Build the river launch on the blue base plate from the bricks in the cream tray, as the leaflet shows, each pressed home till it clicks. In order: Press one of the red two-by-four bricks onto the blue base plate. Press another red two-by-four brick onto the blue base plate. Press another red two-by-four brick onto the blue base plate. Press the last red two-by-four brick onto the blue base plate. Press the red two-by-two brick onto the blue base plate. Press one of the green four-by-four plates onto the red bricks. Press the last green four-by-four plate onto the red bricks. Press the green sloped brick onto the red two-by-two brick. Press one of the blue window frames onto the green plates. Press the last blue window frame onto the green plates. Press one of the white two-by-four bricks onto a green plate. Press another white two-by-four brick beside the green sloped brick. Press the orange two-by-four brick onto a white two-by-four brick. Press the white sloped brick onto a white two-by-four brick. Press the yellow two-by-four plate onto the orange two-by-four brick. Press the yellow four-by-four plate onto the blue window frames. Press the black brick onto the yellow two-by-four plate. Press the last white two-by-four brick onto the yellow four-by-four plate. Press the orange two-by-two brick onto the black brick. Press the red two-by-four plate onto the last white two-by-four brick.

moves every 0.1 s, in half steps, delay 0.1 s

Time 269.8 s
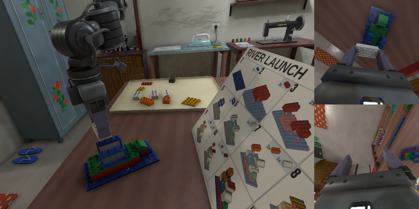C526 R378534347500600500593500536094e320481415 L456557341500600501551501414062e458484427

L475514457498512500500
L486518480500508500500
L495514493
L500508498
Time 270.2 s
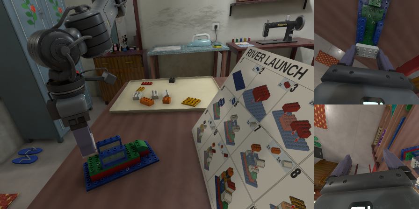C526 R378534347500600500593500536094e320481415 L452560333500600501543500410062e460482416

L502506500
hold
hold
hold
hold
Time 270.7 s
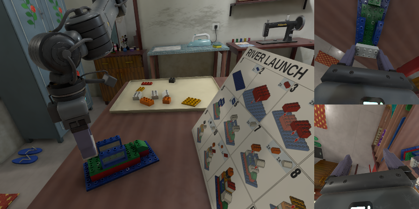C526 R378534347500600500593500536094e320481416 L452561332500600500543500410062e461481415

L498506500
L498512500
L498522500
L500530502
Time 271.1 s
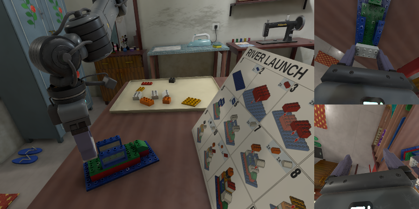C526 R378534347500600500593500536094e320481416 L451563332500600500543500410062e461481414

L502532500
L502530500
L502524500
L500516502
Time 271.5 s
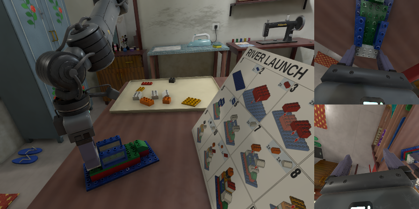C526 R378534347500600500593500536094e320481416 L452570333500600500543500410062e463480412

L500510500
L500508500
L498510502
L496516503
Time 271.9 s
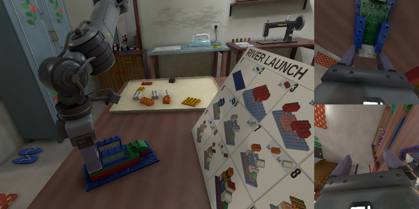C526 R378534347500600500593500536094e320481416 L452572333500600500543500410062e463480411

L495522505
L495528507
hold
L493524507
